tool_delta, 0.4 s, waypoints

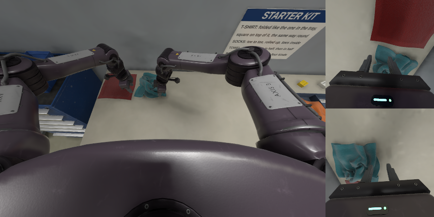R -23 607 434, -15 98 11, 7 12 -99, 40. L -217 605 462, 12 99 10, -4 -10 99, 47. Base. Head 0 63. Camera 715, 0 89 45, 100 0 0

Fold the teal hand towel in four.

R458503531497500496495 L496511534505499500495 B500500500 E500500
